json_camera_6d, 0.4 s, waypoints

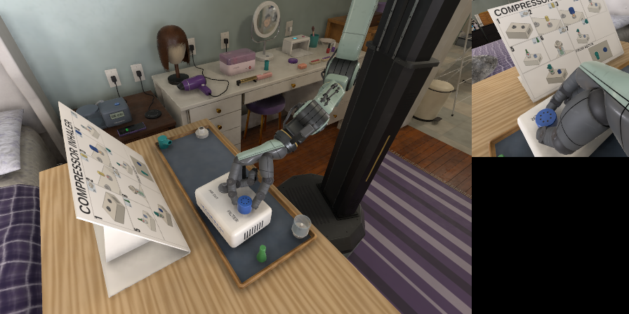R 24 104 594, -18 98 -8, -97 -16 18, 15, tips 20 33 148, 21 81 150, 8 54 76, -13 52 68. Camera 574, 0 -75 -66
{"arm": {"position": [0.024, 0.104, 0.594], "rotation": [-0.165, -0.111, -0.980, -0.970, -0.162, 0.182], "gripper": 0.015, "thumb": [0.020, 0.033, 0.148], "index": [0.021, 0.081, 0.150], "middle": [0.008, 0.054, 0.076], "ring": [-0.013, 0.052, 0.068]}}

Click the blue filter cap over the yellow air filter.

{"arm": {"position": [0.025, 0.111, 0.601], "rotation": [-0.167, -0.109, -0.980, -0.970, -0.162, 0.183], "gripper": 0.000, "thumb": [0.023, 0.068, 0.135], "index": [0.027, 0.046, 0.136], "middle": [0.008, 0.054, 0.076], "ring": [-0.013, 0.051, 0.068]}}
